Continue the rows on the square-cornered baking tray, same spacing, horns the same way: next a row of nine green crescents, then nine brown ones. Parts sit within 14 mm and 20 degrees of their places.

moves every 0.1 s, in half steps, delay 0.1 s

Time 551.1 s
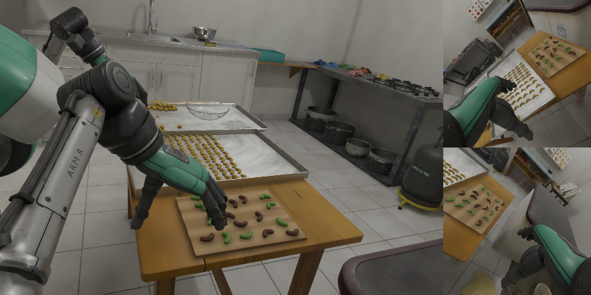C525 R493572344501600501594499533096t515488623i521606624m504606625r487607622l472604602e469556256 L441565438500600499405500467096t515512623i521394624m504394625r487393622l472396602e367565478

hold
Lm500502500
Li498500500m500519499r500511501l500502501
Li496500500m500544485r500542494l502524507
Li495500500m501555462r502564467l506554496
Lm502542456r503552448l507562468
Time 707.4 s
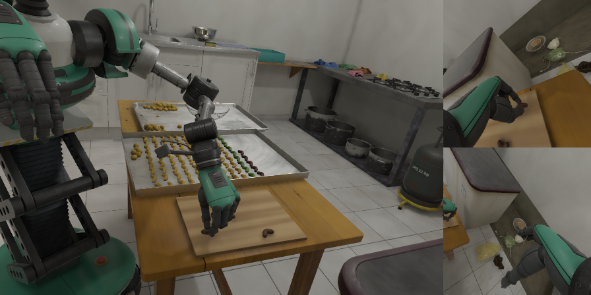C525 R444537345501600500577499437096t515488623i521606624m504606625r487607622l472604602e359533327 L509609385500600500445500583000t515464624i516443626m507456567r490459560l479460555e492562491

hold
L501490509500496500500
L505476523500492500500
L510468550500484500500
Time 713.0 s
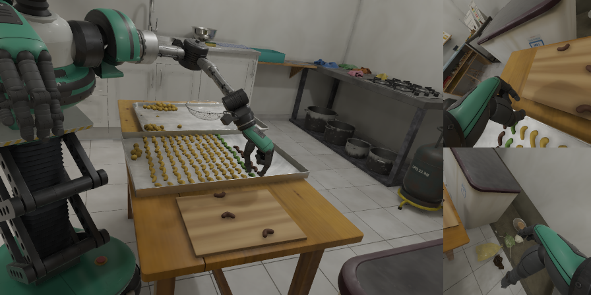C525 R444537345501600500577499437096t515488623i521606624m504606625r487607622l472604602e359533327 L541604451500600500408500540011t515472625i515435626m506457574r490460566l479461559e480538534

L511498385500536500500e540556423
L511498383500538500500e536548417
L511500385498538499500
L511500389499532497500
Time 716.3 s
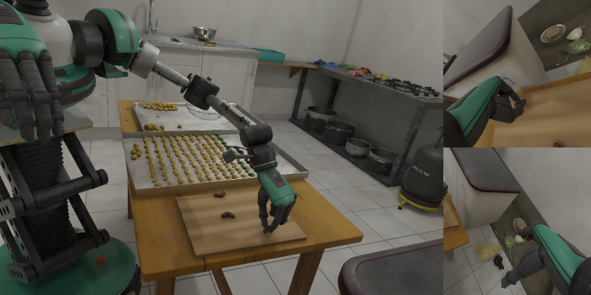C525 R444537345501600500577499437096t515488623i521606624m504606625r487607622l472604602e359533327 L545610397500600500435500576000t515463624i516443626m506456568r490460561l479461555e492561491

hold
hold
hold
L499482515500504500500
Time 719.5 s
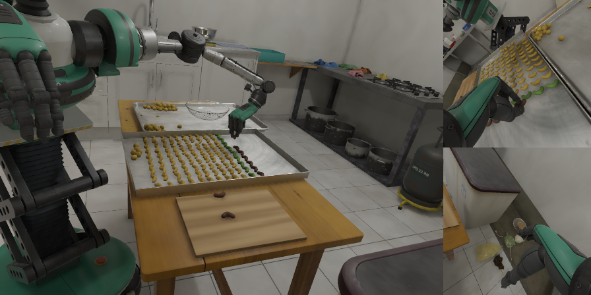C525 R444537345501600500577499437096t515488623i521606624m504606625r487607622l472604602e359533327 L530607527501600499587500550000t516463625i516443626m506456566r491459559l479460554e476532539

L498538506t501494498i501505498r499499500l500500499
L499522502t500498499i500502499r500499500l500500499
L500512500t500501500i500499500r500501500l500500501
Lt500502500i500499500r500501500l500500501
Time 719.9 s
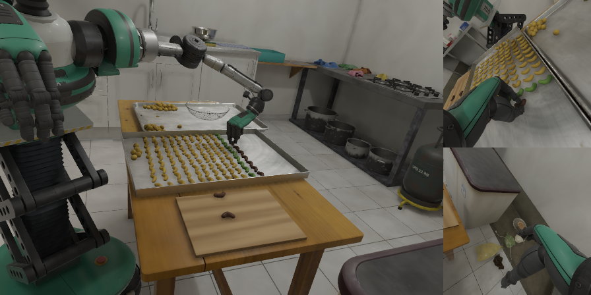C525 R444537345501600500577499437096t515488623i521606624m504606625r487607622l472604602e359533327 L529615529500600500587500549000t516464625i516443626m506456566r490459559l478460554e477536537

L502500501t500502500i500498500
Lt500502500i499498500
Lt500505500i499494500m500500501r500500501
Lm500501503r500500503l500500502
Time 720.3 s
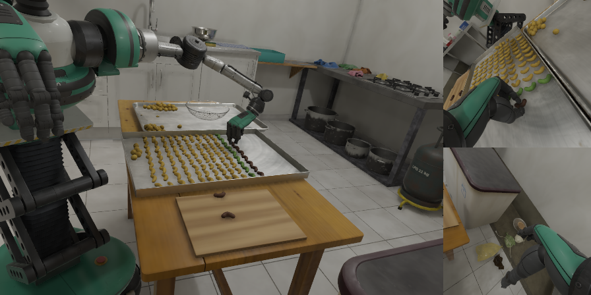C525 R444537345501600500577499437096t515488623i521606624m504606625r487607622l472604602e359533327 L530616529500600500587500549003t515466625i516441626m506456566r490460559l478460554e478537537

Li500496499m500502504r500500504
Lt500501499m500502504
Lm500500502r500500503l500500502
L500488500t500502499i500498500m500500502
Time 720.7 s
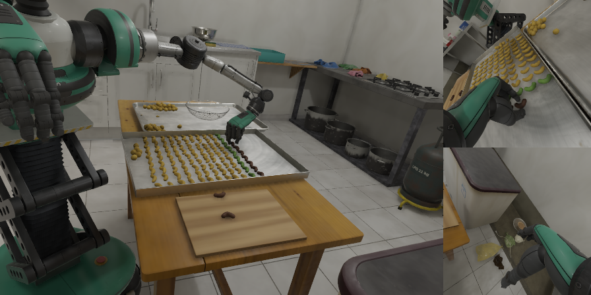C525 R444537345501600500577499437096t515488623i521606624m504606625r487607622l472604602e359533327 L530616529500600500587500549007t515470625i516436625m506458571r490460563l478460556e478537537

L500466500i499498500m500499502r500500502
L500448483500494500500l501500501
L498440451500484500500m500499502r500500501l501501502
L497454418500474500500
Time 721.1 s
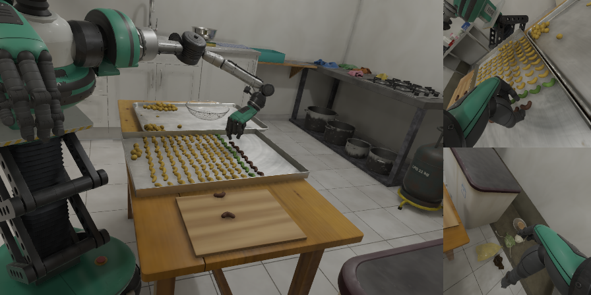C525 R444537345501600500577499437096t515488623i521606624m504606625r487607622l472604602e359533327 L529608527500600500586500552011t515472624i515434625m507457573r490460565l478460558e477533538

L495476399500468500500l500501501
L494494390500464500500
L496500386498462499500
L494500385498462499500
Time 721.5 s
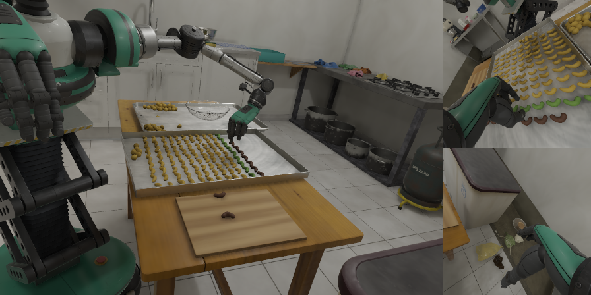C525 R444537345501600500577499437096t515488623i521606624m504606625r487607622l472604602e359533327 L528604507500600501572500569011t515472624i515434625m507457574r490460566l478461560e475528540

L494500385499462497500
L494500385499464497500
L496500384499464497500
L496500384496462499500
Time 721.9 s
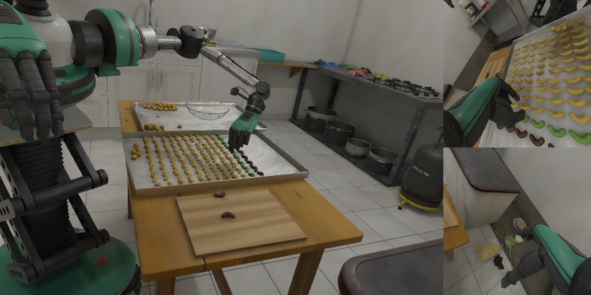C525 R444537345501600500577499437096t515488623i521606624m504606625r487607622l472604602e359533327 L527604487500600501555499584011t515472624i515434625m507457574r490460566l478461560e475528540

L496500384496462499500
L494500384498462499500
L494500384499462497500
L494498384499462497500
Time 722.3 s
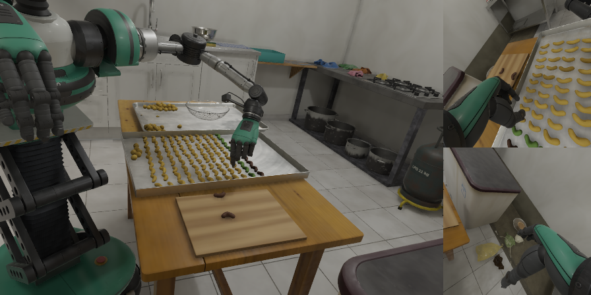C525 R444537345501600500577499437096t515488623i521606624m504606625r487607622l472604602e359533327 L526604461499600501528499596011t515472624i515434625m507457574r490460566l478461560e477533537

L494498384497462497500e521542471
L494498384497462497500e527544461
L494498384499462497500e527546452
L494500385499466497500e528552444
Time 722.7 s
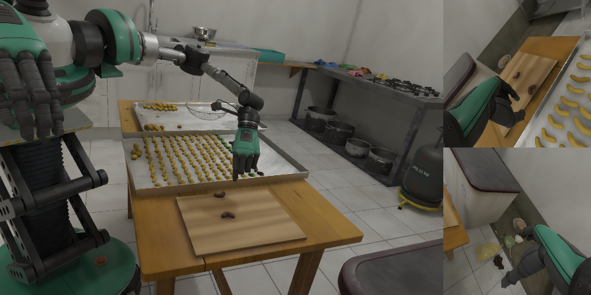C525 R444537345501600500577499437096t515488623i521606624m504606625r487607622l472604602e359533327 L525604438500600500503500600011t515472624i515434625m507457574r490460566l478461560e482542531

L495500388499470497500e529550436
L495502399499480497500e526546433
L496504414e521536435
L497508435
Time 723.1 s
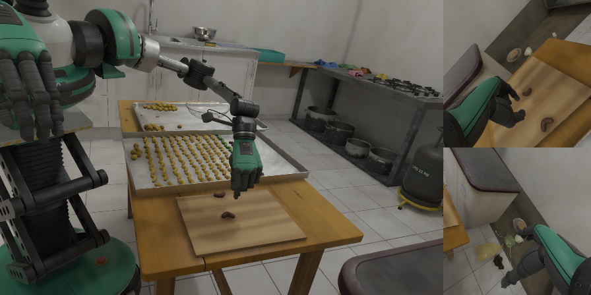C525 R444537345501600500577499437096t515488623i521606624m504606625r487607622l472604602e359533327 L524604417500600500485500599011t515472624i515434625m507457574r490460566l478461560e488552519

L496514458
L497512478
L501508492
hold
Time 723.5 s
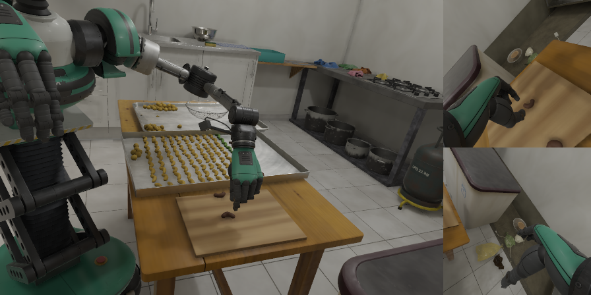C525 R444537345501600500577499437096t515488623i521606624m504606625r487607622l472604602e359533327 L524606410500600500485500599011t515472624i515434625m507457574r490460566l478461560e490557511

hold
hold
L487516500
L478532496500498500500
L480538497
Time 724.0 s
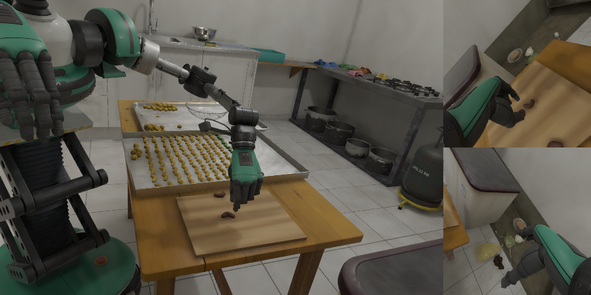C525 R444537345501600500577499437096t515488623i521606624m504606625r487607622l472604602e359533327 L523607409500600500485500599011t515472624i515434625m507457574r490460566l478461560e489557511

L492528499t499499500i500502500
L499522502t500497500i501505500
L500516500
L500510500t500497500i500505500
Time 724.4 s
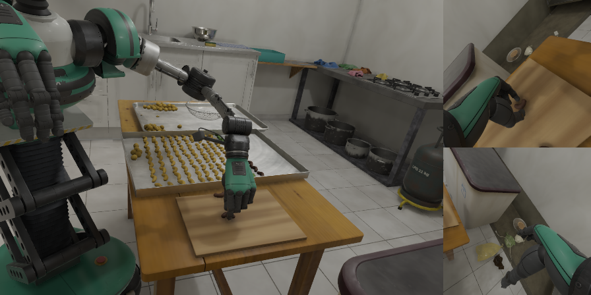C525 R444537345501600500577499437096t515488623i521606624m504606625r487607622l472604602e359533327 L521614409500600500484500599010t515471624i515436625m507457574r490460566l478461560e489559511

Lt500497500i500505500
hold
Lt500497501i501506500
Lt500497501i501507500
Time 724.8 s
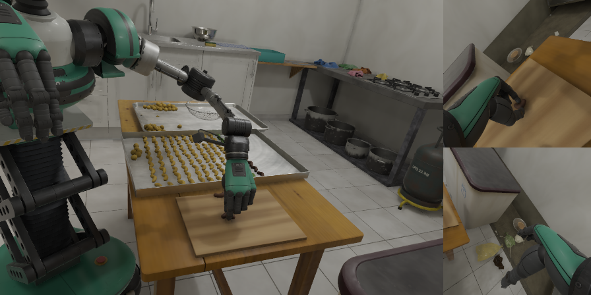C525 R444537345501600500577499437096t515488623i521606624m504606625r487607622l472604602e359533327 L521614409501600499484501599005t515468624i515439626m507457574r490460566l478461560e488559511

Lt500496500i501507499
Lt500494500i501509499
L498506506t500496499i501508498
L500494506t500494498i502511497m500500498r500500498l501500498
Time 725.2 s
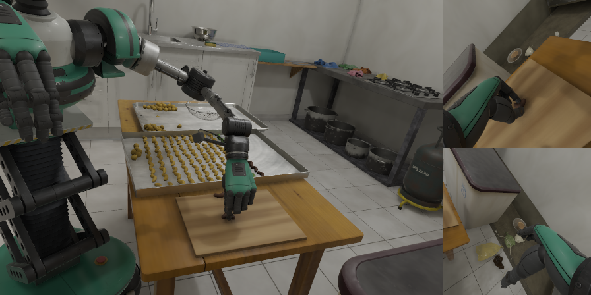C525 R444537345501600500577499437096t515488623i521606624m504606625r487607622l472604602e359533327 L521614408501600499484501599001t515465625i515441627m507457574r490460566l478461560e488559511

L501482504m500500497r500500497
L502472501m500500497l501500497
L498472499t501493498i501507497m500500497r500500497
L498484499m500500497r500500497l500500498
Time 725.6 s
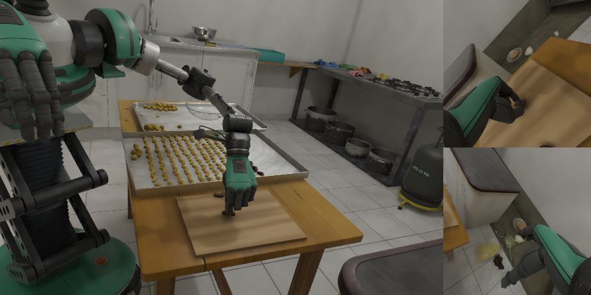C525 R444537345501600500577499437096t515488623i521606624m504606625r487607622l472604602e359533327 L521612409500600500484500599000t515465625i516444626m507457572r490460564l479461558e489558511

L500494500
Li501507498m500500497r500499498l500499498
hold
hold
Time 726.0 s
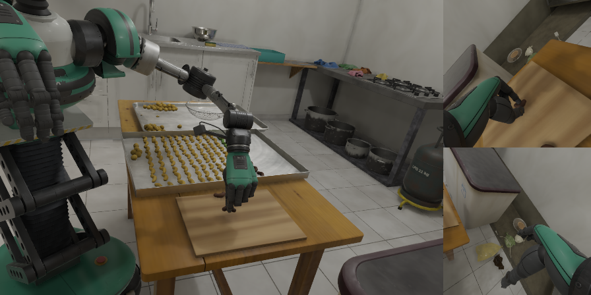C525 R444537345501600500577499437096t515488623i521606624m504606625r487607622l472604602e359533327 L521609409500600500484500599000t515465625i516444626m507457568r490460561l479461555e489558511

L500482517500506500500m500499499r499499499l500499499
L501468539500512500500
L504468573500522500500
L504482603499530502500
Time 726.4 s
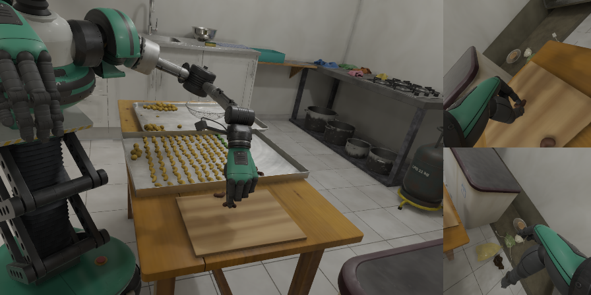C525 R444537345501600500577499437096t515488623i521606624m504606625r487607622l472604602e359533327 L521606412501600500488500599000t515465625i516444626m507456566r490459559l478459554e489556514

L506494621499534502500
L505498625501536503500
L505500625501538503500
L507500623501538503500
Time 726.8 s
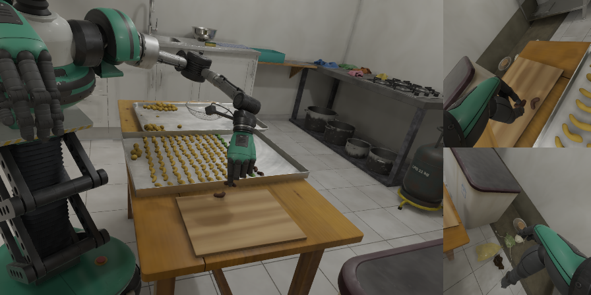C525 R444537345501600500577499437096t515488623i521606624m504606625r487607622l472604602e359533327 L522604435501600500510500599000t515465625i516444626m507456566r490459559l478459554e483546528

L505502625501538503500
L505500625501538503500
L504500627501538503500
L504500627501538503500
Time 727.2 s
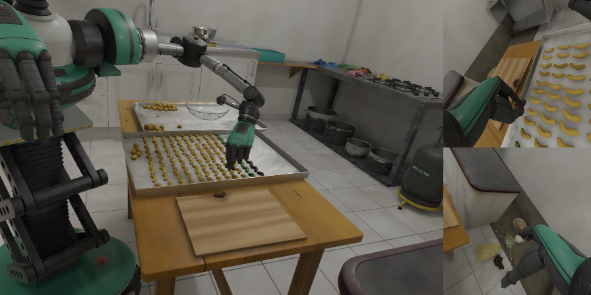C525 R444537345501600500577499437096t515488623i521606624m504606625r487607622l472604602e359533327 L523604459501600500536500593000t515465625i516444626m507456566r490459559l478459554e478534537

L505500625502536501500
L505502625502536501500t502493498i501506498
L504500627501538503500
L504502627501538503500e494498506
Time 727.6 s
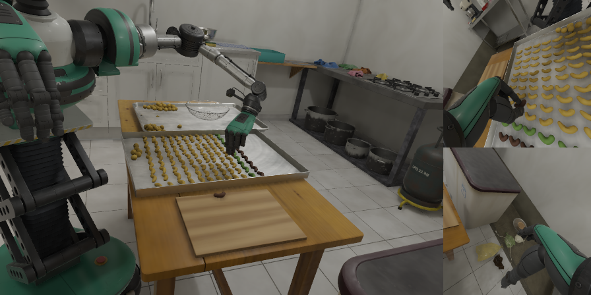C525 R444537345501600500577499437096t515488623i521606624m504606625r487607622l472604602e359533327 L524603480501600499555500583000t515465625i516444626m507456566r490459559l478459554e474526540

L505500625501538503500
L505500625503538503500
L504500627503538503500
L504502627502534501500
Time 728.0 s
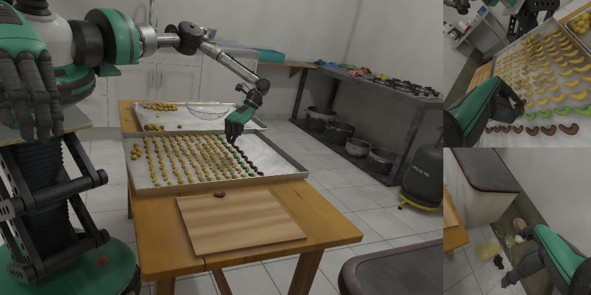C525 R444537345501600500577499437096t515488623i521606624m504606625r487607622l472604602e359533327 L525603505501600499575500566000t516465624i516444626m507456566r490459559l478459554e473525541

L503506624502526501500
L502514615504514501500
L502534585504506501500
L501552551
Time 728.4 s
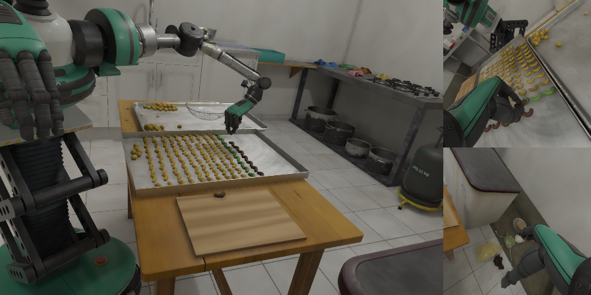C525 R444537345501600500577499437096t515488623i521606624m504606625r487607622l472604602e359533327 L526605532501600499587500549000t516464624i516444626m507456566r490459559l478459554e473527541

L498554523
L499540508t501495499i501505499
L499522502t500498500i500502500
L499510502t500501500i500499500
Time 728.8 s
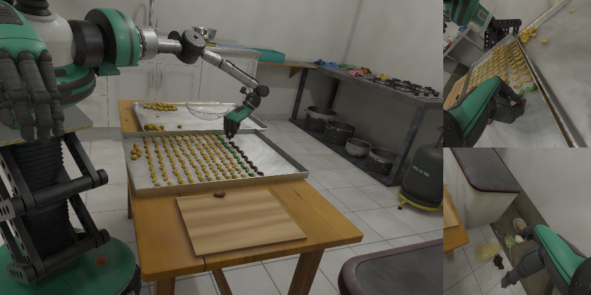C525 R444537345501600500577499437096t515488623i521606624m504606625r487607622l472604602e359533327 L526614539500600500588500548000t516464624i516444626m507456566r490459559l478459554e476533539

L500504500t500502500
L502502501i500498499
Lt500502500i499497500
Lt500505500i499492500m500500501r500500501l500500501
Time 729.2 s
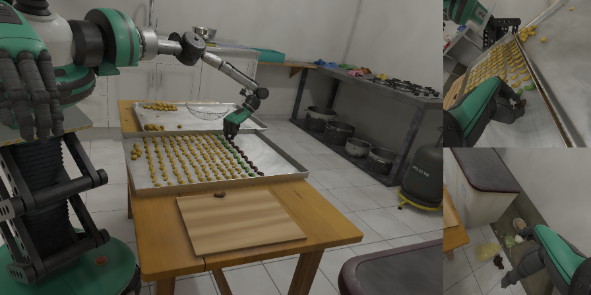C525 R444537345501600500577499437096t515488623i521606624m504606625r487607622l472604602e359533327 L526616539500600500588500548002t516467625i516443626m507456566r490459559l478459554e476534538

Li499494500m500501503r500501503l500502503
Lt500502499m500501505r500501505l500501504
Lm500501505r500501505
L500486500t500501500i500498500m500500505r500500502l501501502
